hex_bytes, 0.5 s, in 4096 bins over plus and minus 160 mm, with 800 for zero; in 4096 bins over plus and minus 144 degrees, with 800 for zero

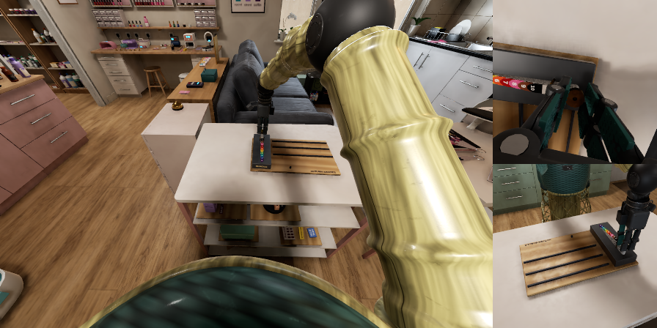R 86 481 748, 0 100 -1, 21 0 98, 22. Camera 577, 0 70 71, 100 0 0

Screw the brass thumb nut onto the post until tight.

7FB7F58018008007FBAAC
